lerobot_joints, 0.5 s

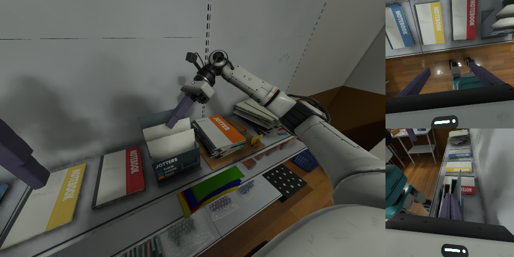R joints 79 46 -57 79 -56 90 -45, 497 -139 175, -12 77 -63, 98 -2 -21, 2. L joints 149 39 -110 107 -43 97 -117, 333 166 263, 0 0 -100, 0 -100 0, 128. Torso joints 392. Base. Head -28 36. Camera 147 -41 416, 71 -38 -59, -47 -88 0
{"right_j1.pos": 79.2, "right_j2.pos": 46.0, "right_j3.pos": -57.0, "right_j4.pos": 79.3, "right_j5.pos": -55.8, "right_j6.pos": 90.4, "right_j7.pos": -44.6, "right_grip.pos": 2, "left_j1.pos": 148.7, "left_j2.pos": 39.2, "left_j3.pos": -109.5, "left_j4.pos": 106.8, "left_j5.pos": -42.5, "left_j6.pos": 97.4, "left_j7.pos": -117.2, "left_grip.pos": 100, "t1.pos": 392.0, "forward.pos": 0.0, "left.pos": 0.0, "turn_left.pos": 0.0, "pan.pos": -27.9, "tilt.pos": 36.2}

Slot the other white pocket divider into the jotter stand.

{"right_j1.pos": 80.3, "right_j2.pos": 45.9, "right_j3.pos": -56.7, "right_j4.pos": 78.6, "right_j5.pos": -55.6, "right_j6.pos": 91.3, "right_j7.pos": -44.1, "right_grip.pos": 9, "left_j1.pos": 148.7, "left_j2.pos": 39.2, "left_j3.pos": -109.5, "left_j4.pos": 106.8, "left_j5.pos": -42.5, "left_j6.pos": 97.4, "left_j7.pos": -117.2, "left_grip.pos": 100, "t1.pos": 392.0, "forward.pos": -0.1, "left.pos": 0.0, "turn_left.pos": 0.0, "pan.pos": -27.8, "tilt.pos": 36.3}
